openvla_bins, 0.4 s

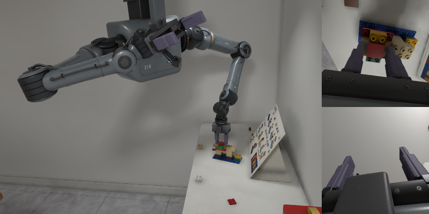R 61 -190 629, 53 1 -85, -67 61 -42, 94. L 355 207 1533, 10 94 34, 85 10 -52, 43. Base. Camera 848, -10 -94 -34

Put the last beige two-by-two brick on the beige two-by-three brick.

128 128 128 128 128 128 255 124 115 126 128 131 130 136 128 128 128
